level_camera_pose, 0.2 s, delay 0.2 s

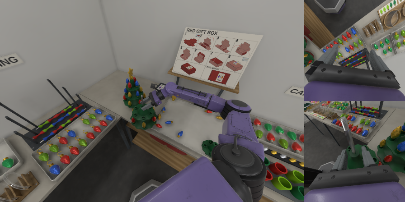R -60 511 451, -84 50 -21, -24 0 97, 44. L -553 285 108, 1 100 0, -96 0 -27, 94. Base. Head -28 46. Camera 709, 0 72 69, 100 0 0
R485628363416550479476500597044 L362571277501600500404500473094 B500500500 E500500

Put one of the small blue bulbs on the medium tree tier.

R490622363418554481477500597040 E500499
